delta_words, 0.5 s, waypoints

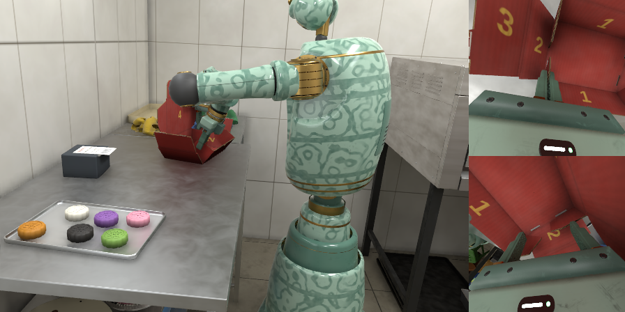R -92 366 1533, -2 100 0, -79 -2 61, 88. L -102 375 1312, -40 91 15, 35 0 94, 2. Base. Camera 445, 2 30 95, 100 -5 0

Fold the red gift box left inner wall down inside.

R right 1 down 6 away 1 tipright 1 open 1 L left 22 down 13 away 7 tipnear 7 tipright 20 close 2 B500500500
